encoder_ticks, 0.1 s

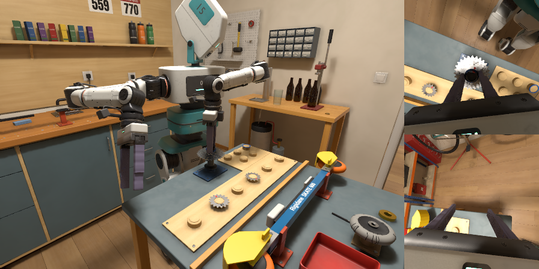R joints 81 84 -76 111 -115 79 -65, 493 -495 132, 44 -25 -86, -90 -12 -42, 96. L joints 104 -10 -97 78 -74 83 -53, 383 -130 111, -1 -1 -100, -66 76 0, 42. Torso joints 361. Base. Camera 1025 -619 481, -77 53 -36, 57 82 0
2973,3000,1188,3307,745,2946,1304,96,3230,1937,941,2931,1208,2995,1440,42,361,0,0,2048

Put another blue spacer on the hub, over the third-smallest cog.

2973,3000,1189,3307,745,2947,1304,80,3228,1937,939,2932,1206,2993,1441,57,361,0,0,2048
